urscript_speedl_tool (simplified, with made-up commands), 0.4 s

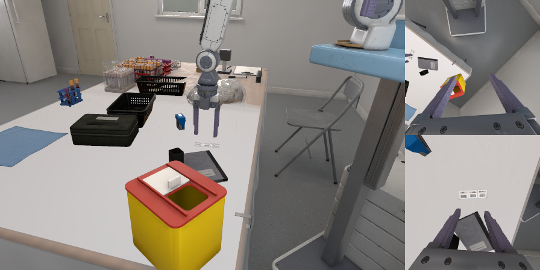R 22 387 809, 0 100 0, 97 0 -24, 56. L 250 -6 355, 0 100 0, 51 0 -86, 80. Camera 457, 1 44 90, 100 -3 0

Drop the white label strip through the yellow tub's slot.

right: speedl(in_tool([0.045, -0.005, 0.063, 0.01, -0.02, -0.19]), a=5)
right: rq_move(75)
left: speedl(in_tool([0.000, 0.000, 0.000, 0.00, 0.00, 0.00]), a=5)
left: rq_move(0)
